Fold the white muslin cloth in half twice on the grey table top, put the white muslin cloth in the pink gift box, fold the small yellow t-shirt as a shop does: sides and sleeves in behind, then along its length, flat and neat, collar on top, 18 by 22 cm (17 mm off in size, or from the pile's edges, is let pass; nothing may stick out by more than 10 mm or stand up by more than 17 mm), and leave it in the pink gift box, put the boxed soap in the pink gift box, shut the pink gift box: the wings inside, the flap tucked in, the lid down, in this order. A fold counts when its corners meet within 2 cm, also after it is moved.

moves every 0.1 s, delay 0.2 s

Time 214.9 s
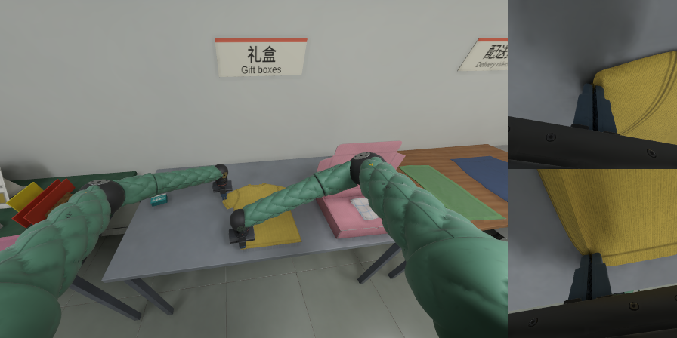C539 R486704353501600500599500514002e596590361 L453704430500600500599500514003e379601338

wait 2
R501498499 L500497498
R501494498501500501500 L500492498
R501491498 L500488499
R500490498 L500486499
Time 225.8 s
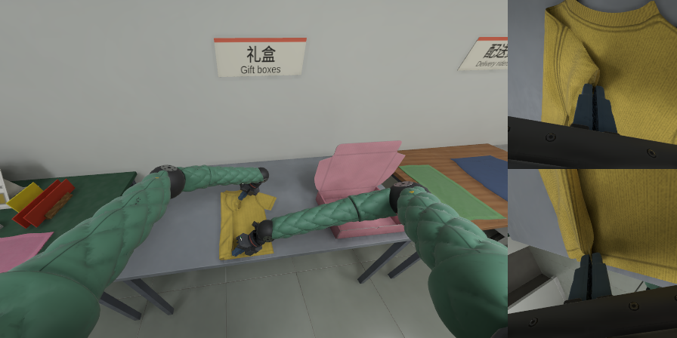C539 R476700342432573490572569510002e626606341 L477700425441580491580560511003e426598353

hold
hold
L499499498
hold
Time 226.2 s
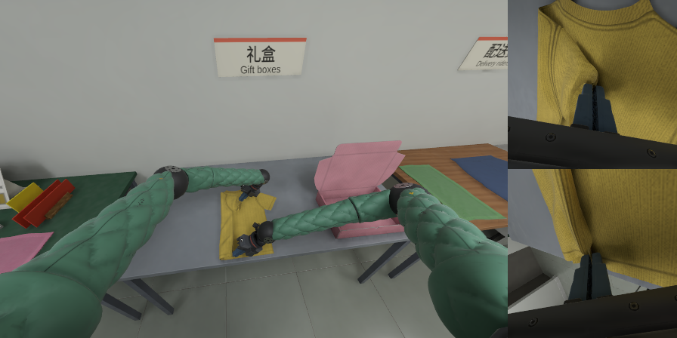C539 R476702342431572490571569510002e626607340 L477702425440580492579560511003e427599353

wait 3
R498498497500500500510 L498498499500499500510
R497497497 L497497498500499500509
R496496497 L496496498500500500500
R496497498500500500506 L496496498500500500505
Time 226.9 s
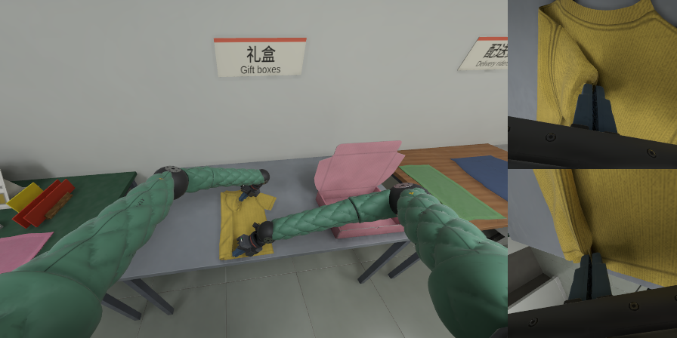C539 R475702341431572490571569510009e626607340 L477702425440580491579560512010e427599353

R496497498 L496496499
R497497498 L496496498
R497497498
hold
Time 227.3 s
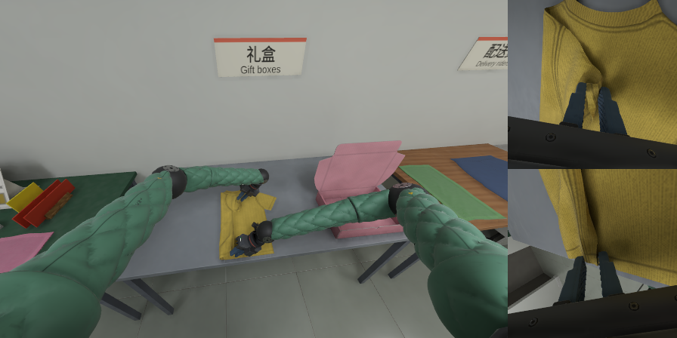C539 R474700341431572490571570510018e625607341 L476701425440580491579560512018e425598353

hold
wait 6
L498498499
hold
hold
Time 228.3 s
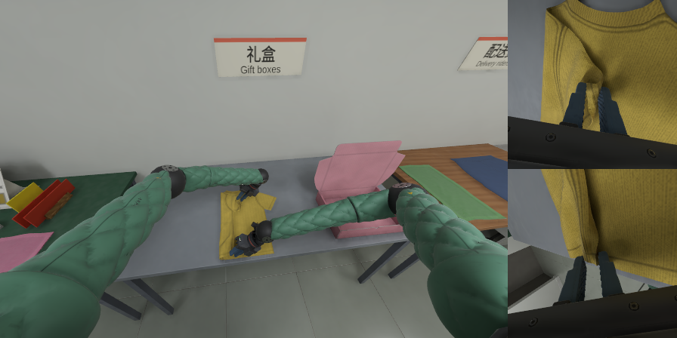C539 R474700341431572490571570510018e625607341 L476701424440580491579560512018e425598353

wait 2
R503499498 L504499499
R507499499 L508499500
R510500499e502489504 L513499500
R512500500 L516500501
